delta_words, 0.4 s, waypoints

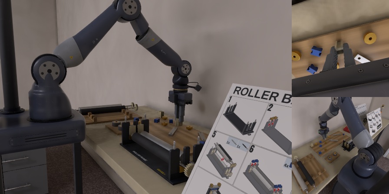R 150 293 1134, -1 100 0, 52 0 -86, 16. Base. Camera 337, 0 17 99, 100 0 0

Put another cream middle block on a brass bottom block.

R left 1 up 89 near 26 tipaway 0 close 8 B500500500
